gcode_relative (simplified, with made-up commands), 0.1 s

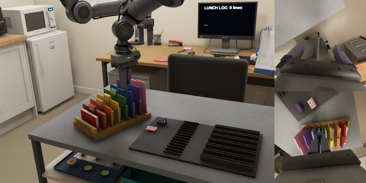R 274 -40 1022, 0 0 -100, -95 -32 0, 11. L 555 350 1087, 0 0 -100, 0 100 0, 94. Base. Camera -128 -1056 1410, 38 85 -36, 91 -42 -4

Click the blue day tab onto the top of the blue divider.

T1 G91 G1 X2.4 Y18.2 Z0.5 A-0.1 B0.1 C-0.8 S0.0
